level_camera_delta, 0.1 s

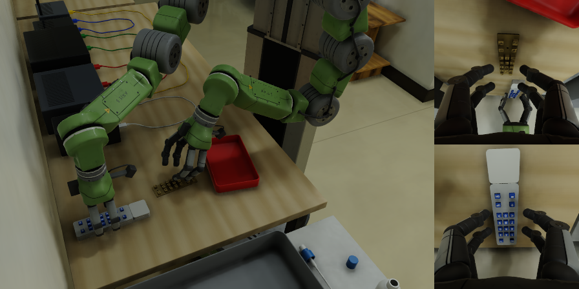R -234 743 570, 0 100 0, 44 0 -90, 56, tips 19 -36 147, 18 36 147, -18 37 147, -18 -36 147. L -71 718 709, -43 87 -25, 51 0 -86, 43, tips 19 30 146, 18 -30 146, -18 -29 146, -18 30 146. Base. Camera 1555, 3 66 75, 100 -4 0

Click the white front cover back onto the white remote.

R500506500500500500501t500500500i500500500m500500500r500500500 L500500500500500500499t500500500i500501500m500500500r500500500 B500500500
